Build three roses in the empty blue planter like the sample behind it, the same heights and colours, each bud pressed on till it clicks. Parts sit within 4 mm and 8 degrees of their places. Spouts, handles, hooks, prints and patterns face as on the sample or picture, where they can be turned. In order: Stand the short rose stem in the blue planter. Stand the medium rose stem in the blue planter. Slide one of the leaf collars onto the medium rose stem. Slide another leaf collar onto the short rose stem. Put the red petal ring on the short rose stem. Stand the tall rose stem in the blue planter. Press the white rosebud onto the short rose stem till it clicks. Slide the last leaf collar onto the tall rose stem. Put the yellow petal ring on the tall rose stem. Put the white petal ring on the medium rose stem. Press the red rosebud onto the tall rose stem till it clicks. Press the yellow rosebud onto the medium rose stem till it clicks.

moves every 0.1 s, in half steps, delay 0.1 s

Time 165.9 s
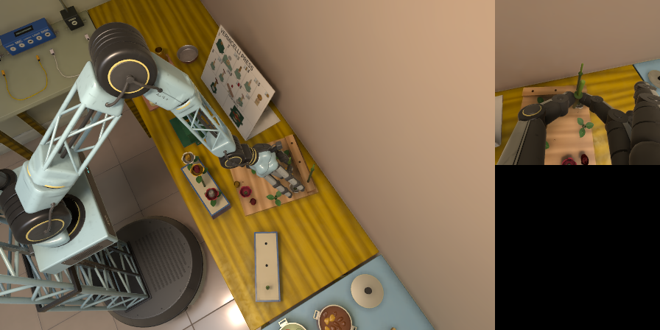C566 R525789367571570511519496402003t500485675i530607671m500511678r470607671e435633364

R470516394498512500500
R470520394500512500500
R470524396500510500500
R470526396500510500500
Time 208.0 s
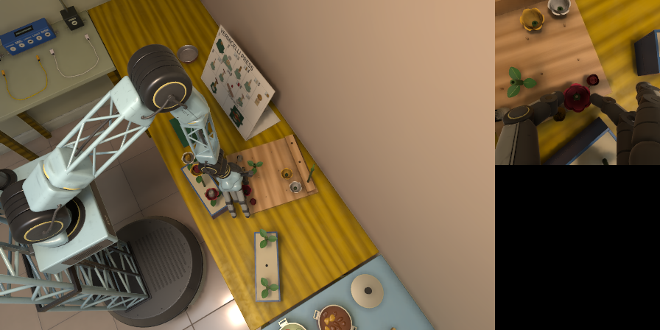C566 R485831363537592491488495401045t500464675i530607670m500532677r470609670e447653369

R502482484500502502500
R502492492
Ri500495502
Ri500494503
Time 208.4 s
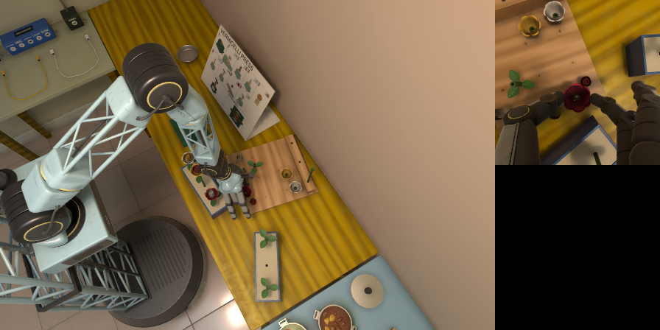C566 R485827360536593491488495401045t500464675i530601673m500532677r470607671e446648366

hold
R500498498i500496502
R500492492
R502484482500502498500
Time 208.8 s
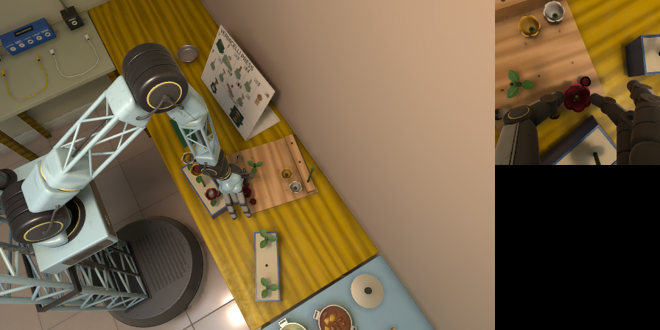C566 R485827360536593491488495401045t500464675i530595676m500532677r470606671e446648366

R504470466500504498500
R508456452500506500500
R512446434500510502500
R512440420500514502500
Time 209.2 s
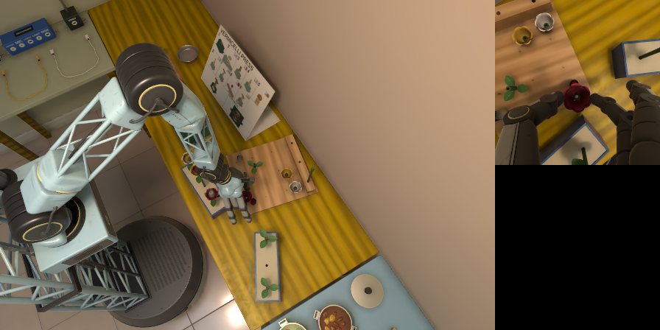C566 R487818350536593489483495402045t500464675i530595676m500532677r470606671e444640358

R512438412500516502500
R512440408500516500500
R514442406500514500500
R514446404500514502500
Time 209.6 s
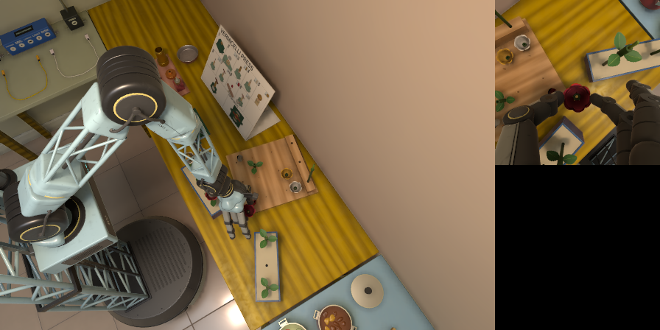C566 R489805331534593486472496404045t500464675i530595676m500532677r470606671e440629345

R514448404500514500500
R514450402498516500500
R514454400498516500500
R514458400500516500500
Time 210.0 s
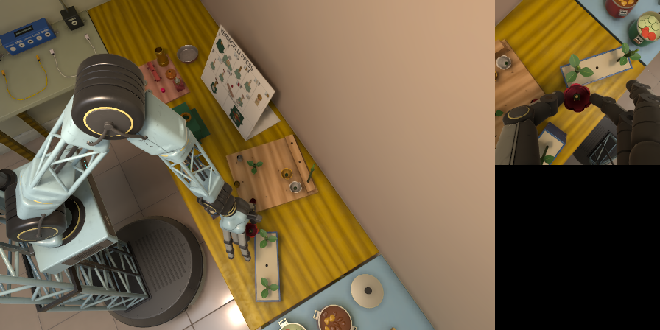C566 R492796312533593483463496407045t500464675i530595676m500532677r470606671e437622336

R514464396500514500500
R516468394498514500500
R516480394498516500500
R514492398498516500500
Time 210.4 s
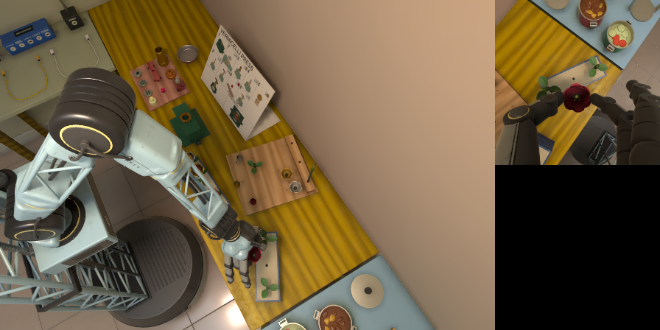C566 R495788288530593479452496413044t500464675i530595676m500532677r470606671e435617323

R512516404498512500500
R512536418498510498500
R508550446
R504550472
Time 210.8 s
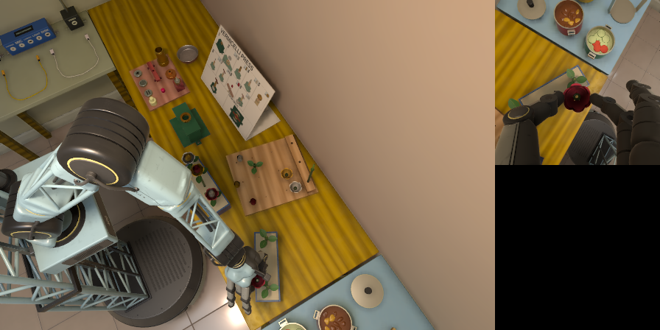C566 R498793271529593476445495416044t500464675i530595676m500532677r470606671e440621313

R500540490e528528470
R500526496e518520484
R500512500502502500500e508510494
hold
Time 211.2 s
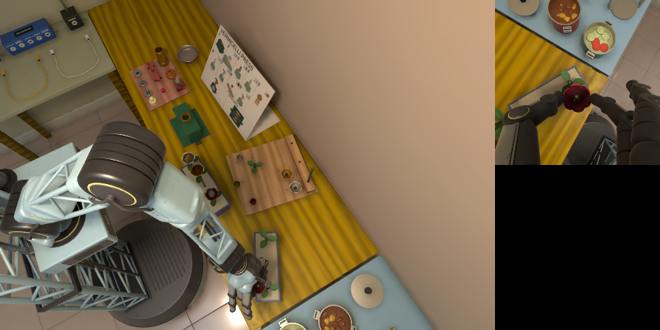C566 R498801269529593476445495416044t500464675i530595676m500532677r470606671e446627306

R500498500
hold
R500500500
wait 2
R502500500
R508500500
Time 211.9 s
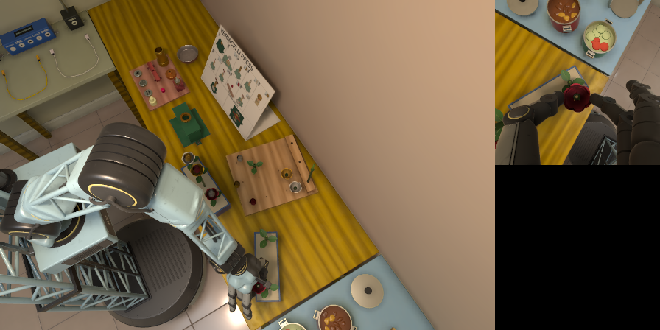C566 R498801269529593476445496417044t500464675i530595676m500532677r470606671e446627305

R512500500
R512500500
R510500500
R510500498
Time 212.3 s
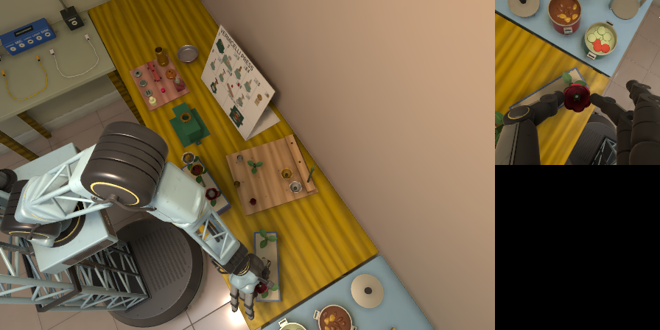C566 R500801269529593476445496417044t500464675i530595676m500532677r470606671e447628306

R512500498
R512502500
R510502500
R510502500
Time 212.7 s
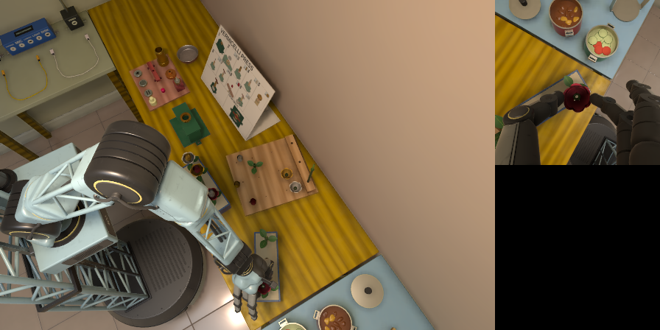C566 R502801268529593476445496417044t500464675i530595676m500532677r470606671e448629307

R510502500500502498500
R512502500
R512504498
R510504498
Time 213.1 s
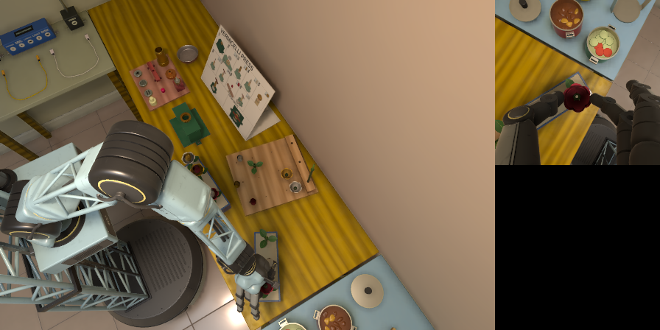C566 R505802268529593476444496417044t500464675i530595676m500532677r470606671e449631308

R506506500
R504508500
R502510500
R500510500
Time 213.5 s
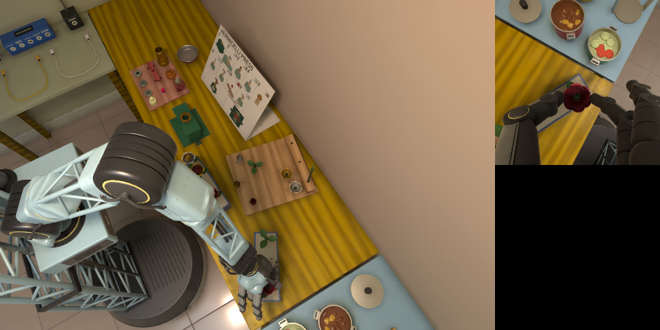C566 R506803268529593476444496417044t500464675i530595676m500532677r470606671e450632308

R500508500
R500506500
R500508500
R500510500
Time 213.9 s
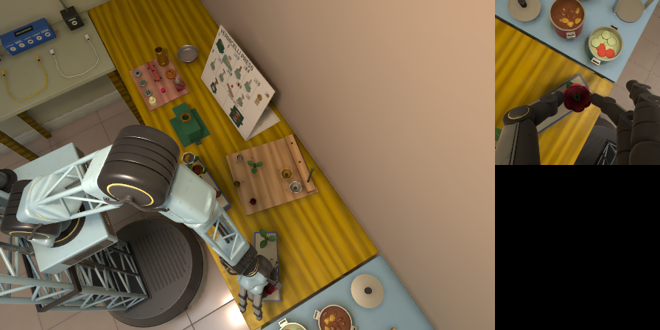C566 R506805268529592476444496417044t500464675i530595676m500532677r470606671e451633307

R500510500
R500510500
R500512500
R500512500
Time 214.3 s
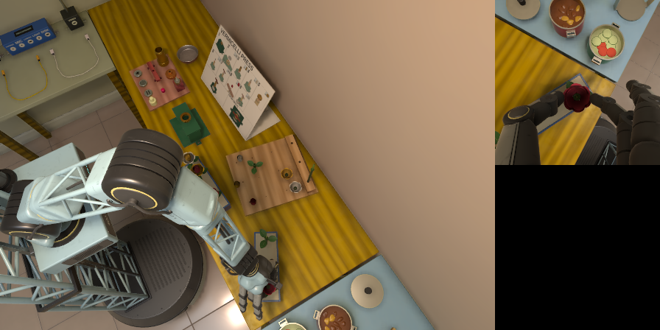C566 R506807268529592476444496417044t500464675i530595676m500532677r470606671e452635306

R500510500
R498506500
R498504500
hold
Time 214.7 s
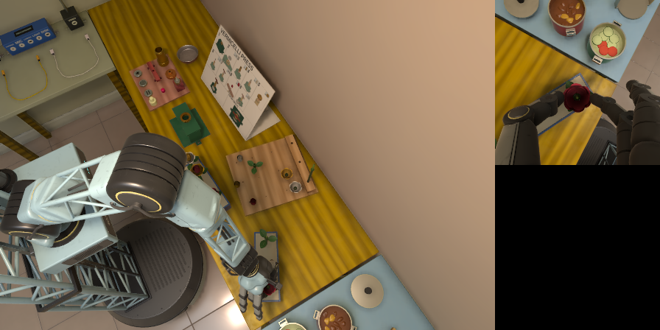C566 R506809268529592476444496417044t500464675i530595676m500532677r470606671e453636305

hold
R500500502t500506499m500490498
R500498502t500502500m500497500
Rt500499500m500501500
R500498500
